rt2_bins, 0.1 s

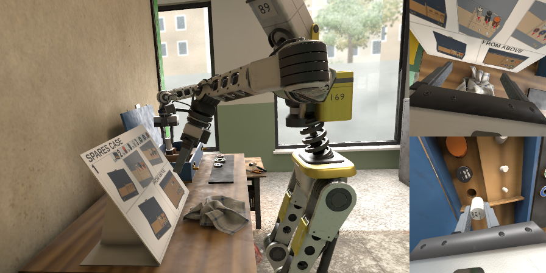R 575 -270 130, 0 0 -100, -100 5 0, 29. L 431 276 181, 42 -2 -91, -5 -100 0, 110. Base. Camera 310 1045 403, 7 -98 -19, -100 -5 -6

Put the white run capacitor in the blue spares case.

0 131 126 117 128 128 128 212 128 128 128 128 128 128 0 128 128 128
